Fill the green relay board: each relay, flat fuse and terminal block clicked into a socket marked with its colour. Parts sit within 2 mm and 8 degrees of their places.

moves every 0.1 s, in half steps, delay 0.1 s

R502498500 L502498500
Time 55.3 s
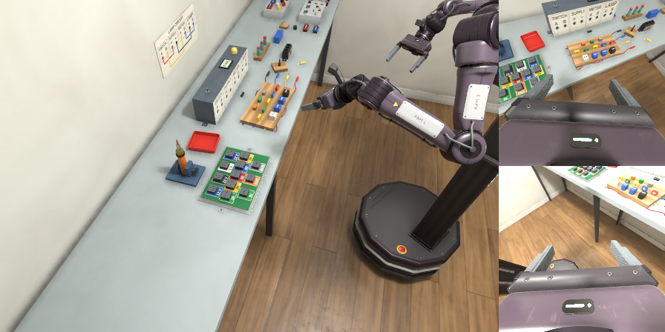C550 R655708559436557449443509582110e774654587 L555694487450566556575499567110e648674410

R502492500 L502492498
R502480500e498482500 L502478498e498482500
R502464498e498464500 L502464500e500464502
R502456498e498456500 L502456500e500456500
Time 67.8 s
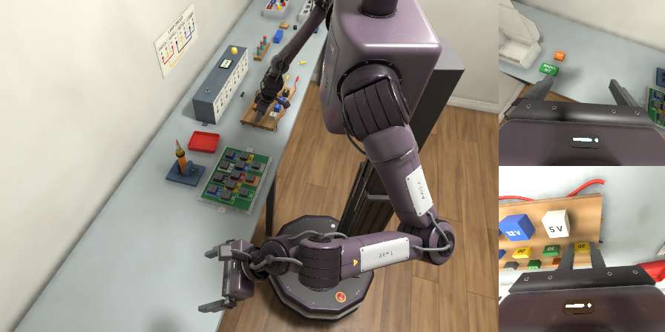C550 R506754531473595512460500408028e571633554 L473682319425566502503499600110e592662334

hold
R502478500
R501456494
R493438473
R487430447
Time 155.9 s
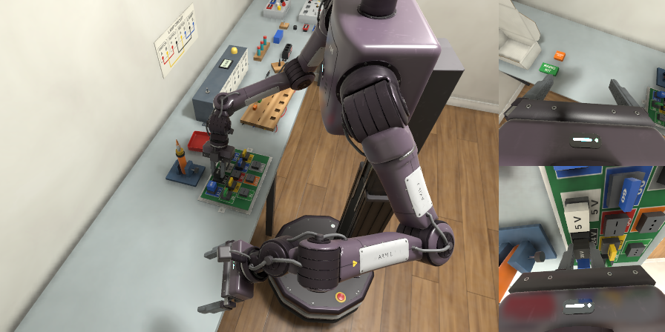C550 R465751448490595471595500468027e542674501 L473682319425566502503499600110e592662334

R500496504500500500511
R502498504
hold
hold
hold
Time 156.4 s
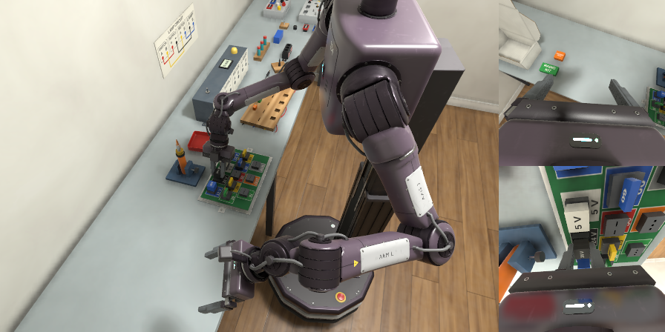C550 R465751448490595471595500468027e542674501 L473682319425566502503499600110e593662334

R502500502
hold
R502494500
R502478500
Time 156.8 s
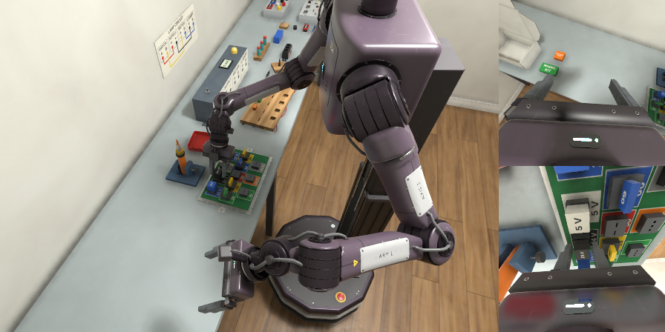C550 R465751449490595471595500468038e542674501 L473682319425566502503499600110e592662334

R503460506500500500505
R513446529500504500500
R527444554500508500500
R538460577500518500500
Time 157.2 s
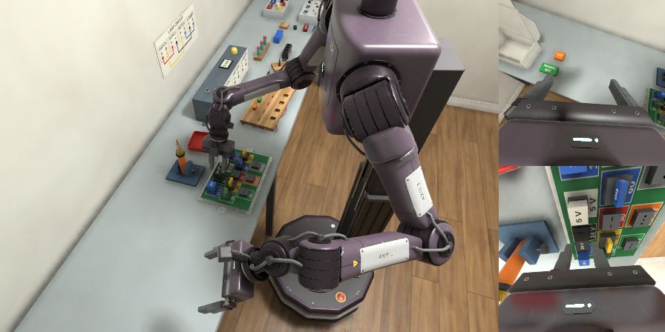C550 R466743451489595471594500466042e544674503 L473682319425566502503499600110e592662334

R543478592500528500500e564504540
R546490598500534498500e574500539
R546498600500536498500e576494539
R546500600500536500500
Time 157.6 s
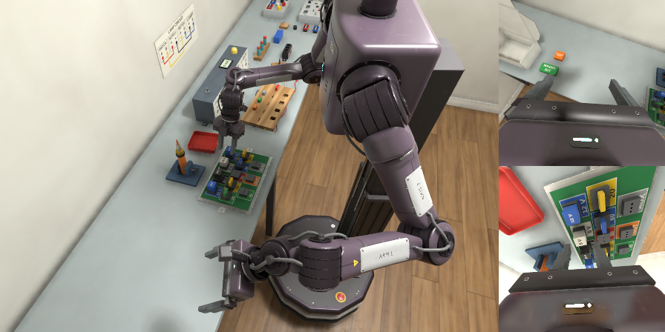C550 R475737470484595474586500449043e558675511 L473682319425566502503499600110e592662334

R546500598500536500500
R544500598500538500500
R544500600500538500500
R546500600500538500500e570478515
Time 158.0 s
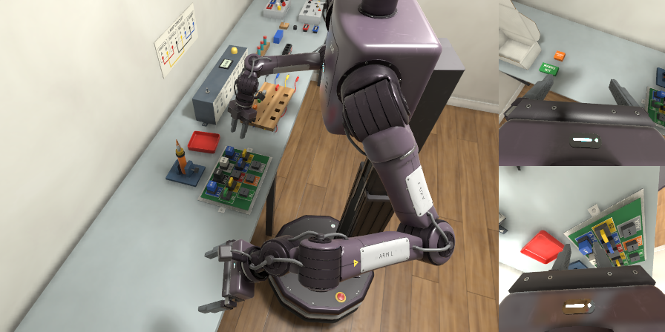C550 R485737492478595479568500427043e575671519 L473682319425566502503499600110e592662334

R546500598500538500500e565480508
R546500598500536500500e559478506
R546500598500536500500
R546500598500538500500
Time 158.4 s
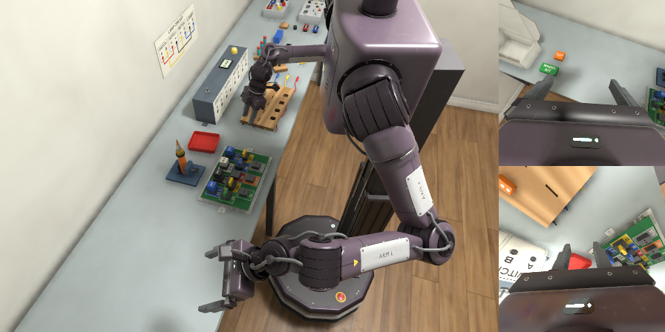C550 R495737514473595486544500410043e590666522 L473682319425566502503499600110e592662334

R546500598500538500500
R546500600500538500500
R548500600500538500500
R548500598502536500500
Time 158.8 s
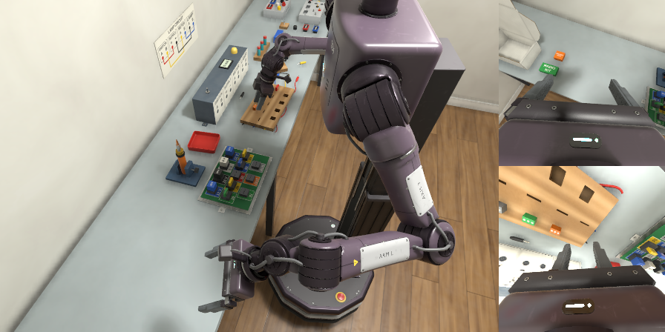C550 R506737536470595494516499401043e599662522 L473682319425566502503499600110e592662334

R548500598502536500500
R548500598500538500500
R548500598500538500500
R548504598502536500500
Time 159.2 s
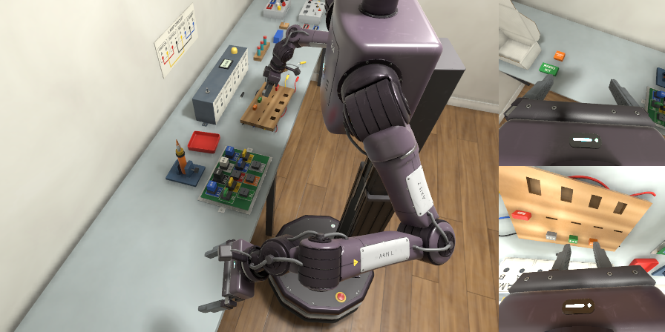C550 R516737558469595503487499401043e603659522 L473681319425566502503499600110e592662334

R545510596502532500500
R542522586500524500500
R535532571500516500500
R520532542
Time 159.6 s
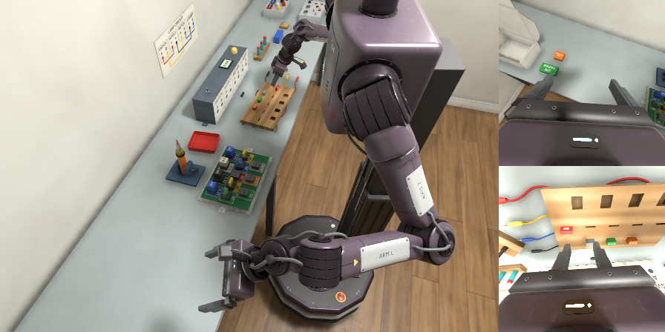C550 R526740579471595510464499407043e602658524 L473681319425566502503499600110e592662334

R507526513
R502512502
R502502498
hold
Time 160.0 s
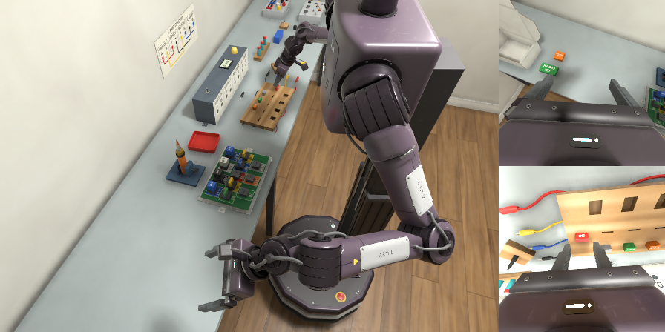C550 R529746585472595512461500408043e600658526 L473681320425566502503500600110e592662334

hold
hold
hold
R500498498
R498498496
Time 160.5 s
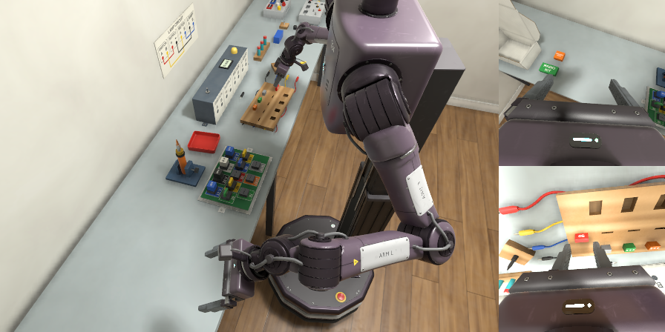C550 R529746585472595512461500408043e600658526 L473681320425566502503500600110e592662334

hold
R500500498
hold
hold
R504510500500502500500
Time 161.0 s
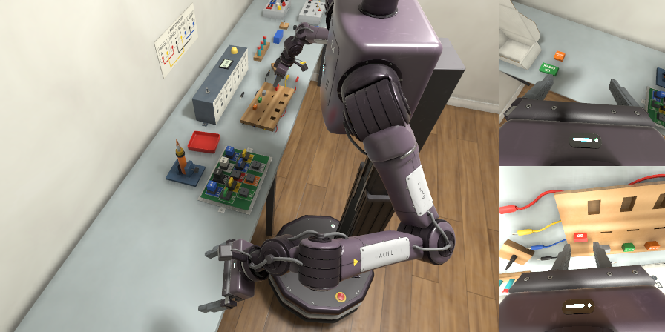C550 R528746584472595512461500408043e600659526 L473681320425566502503500600110e592662334

R504520502
R504526502
R502528500
R502522498
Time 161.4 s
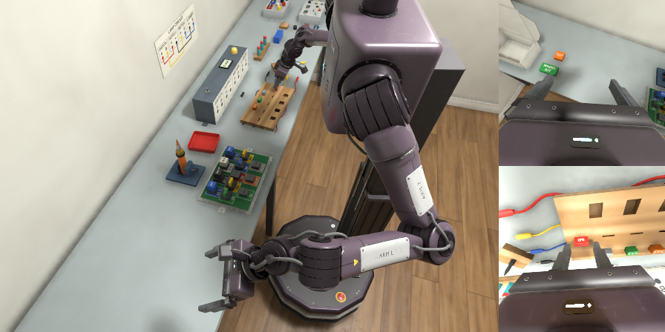C550 R529750585472595512460500408043e598660526 L473681320425566502503499600110e592662334

R502512500
R502506500
hold
hold
